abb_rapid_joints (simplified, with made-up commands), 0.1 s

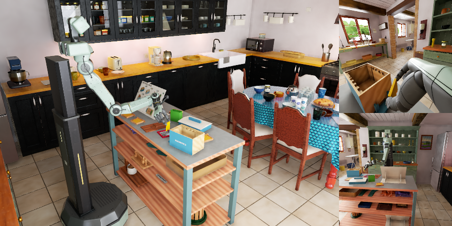R joints 24 22 84 -62 -99 125, 504 -430 147, 19 -64 -74, -88 -44 16, 36, tips 20 18 148, 20 93 150, 8 54 76, -14 51 68. Torso joints 732. Base. Camera -694 -1856 1007, 60 70 -39, 76 -65 -1
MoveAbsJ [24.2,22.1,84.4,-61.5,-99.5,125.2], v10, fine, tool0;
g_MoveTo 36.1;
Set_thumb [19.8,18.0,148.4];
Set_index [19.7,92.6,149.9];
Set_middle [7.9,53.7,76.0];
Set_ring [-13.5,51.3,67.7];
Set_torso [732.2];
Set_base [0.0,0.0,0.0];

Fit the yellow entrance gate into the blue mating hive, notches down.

MoveAbsJ [25.0,28.4,72.3,-61.5,-102.2,140.8], v500, fine, tool0;
g_MoveTo 20.7;
Set_thumb [20.6,35.1,145.8];
Set_index [21.6,75.7,146.9];
Set_middle [7.9,53.5,76.2];
Set_ring [-13.5,51.4,67.7];
